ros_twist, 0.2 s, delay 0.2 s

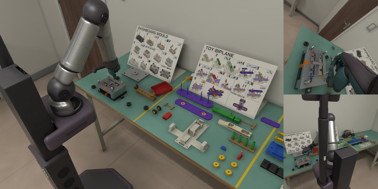R 459 163 136, 20 0 -98, 48 87 10, 0, tips 18 36 106, 20 52 108, 7 45 65, -10 41 58, -22 41 53. Base. Camera -232 -829 941, 52 58 -63, 69 -72 -8

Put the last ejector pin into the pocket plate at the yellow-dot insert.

twist: {linear: {x: 0.014, y: 0.030, z: -0.035}, angular: {x: 0.37, y: -0.57, z: 0.03}}
gripper: {position: 0.000}
thumb: {thumb_x: 0.000, thumb_y: 0.000, thumb_z: 0.000}
index: {index_x: 0.000, index_y: 0.000, index_z: 0.000}
middle: {middle_x: 0.000, middle_y: 0.000, middle_z: 0.000}
ring: {ring_x: 0.000, ring_y: 0.000, ring_z: 0.000}
little: {little_x: 0.000, little_y: 0.000, little_z: 0.000}
cmd_vel: {linear: {x: 0.000, y: 0.000}, angular: {z: 0.00}}
